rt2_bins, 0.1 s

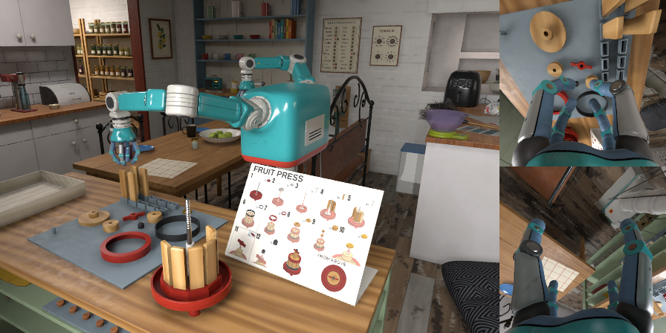R 393 -281 318, 0 0 -100, 0 100 0, 126, tips 0 -73 123, 72 0 123, 0 72 123, -72 0 123. L 353 585 229, -1 0 -100, 59 -81 0, 31, tips 0 22 123, 23 0 123, 0 -22 123, -22 0 123. Base. Camera -720 1426 632, 51 -80 -31, -84 -54 0

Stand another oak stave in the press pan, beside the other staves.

0 128 128 128 128 128 128 0 128 128 128 128 128 128 128 128 128 128 128 128 142 115 121 128 128 135 193 128 128 128 128 128 128 128 128 128 128 128 128 128 128 128
